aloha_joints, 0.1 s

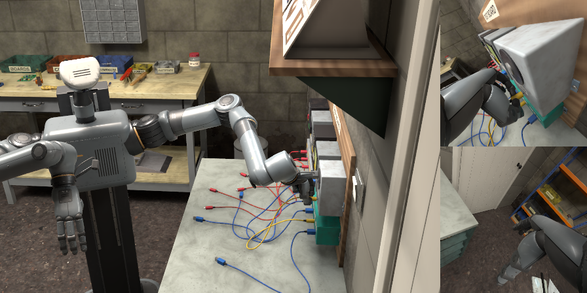R joints 79 58 -49 113 -113 95 -114, 501 -53 242, 0 0 -100, 100 0 0, 96, tips 17 -13 122, 29 106 123, 6 107 125, -18 107 121. L joints 94 93 -105 87 78 -107 156, 474 639 195, 10 25 -96, 83 -56 -6, 1, tips 25 -34 106, 25 -57 110, 6 -45 63, -14 -43 56. Torso joints 607. Base. Camera 1579 66 1002, -86 23 -45, 27 96 -3
[1.636, 1.631, -1.834, 1.513, 1.369, -1.865, 2.724, 0.01, 0.025, -0.034, 0.106, 0.025, -0.057, 0.110, 0.006, -0.045, 0.063, -0.014, -0.043, 0.056, 1.387, 1.019, -0.847, 1.967, -1.974, 1.659, -1.994, 1.00, 0.017, -0.013, 0.122, 0.029, 0.106, 0.123, 0.006, 0.107, 0.125, -0.018, 0.107, 0.121, 0.607, 0.000, 0.000, 0.000]

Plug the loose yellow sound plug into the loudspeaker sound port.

[1.626, 1.614, -1.836, 1.472, 1.364, -1.845, 2.705, 0.00, 0.028, -0.051, 0.098, 0.024, -0.040, 0.097, 0.006, -0.045, 0.063, -0.013, -0.042, 0.057, 1.392, 1.006, -0.854, 1.956, -1.980, 1.661, -1.994, 1.00, 0.017, -0.013, 0.122, 0.029, 0.106, 0.124, 0.006, 0.107, 0.125, -0.018, 0.107, 0.121, 0.607, 0.000, 0.000, 0.001]
